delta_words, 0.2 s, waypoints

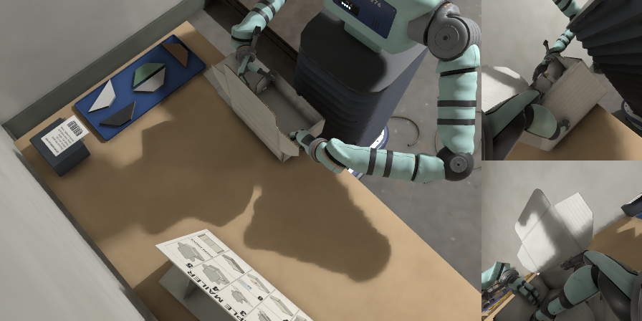R 70 1313 818, 69 4 -72, -72 -10 -69, 79, tips 16 -6 105, 18 84 106, 8 87 105. L 187 1363 643, -9 99 10, 63 14 -76, 11, tips 13 -39 101, 17 -62 105, 3 -63 105. Base. Camera 2194, 1 92 40, 100 -1 0

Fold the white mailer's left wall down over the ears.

R down 4 tipright 1 open 1t496499500i500502499m495499500 L left 3 away 2 tipnear 1 tipright 1 open 1t500500499i500498500m500498500
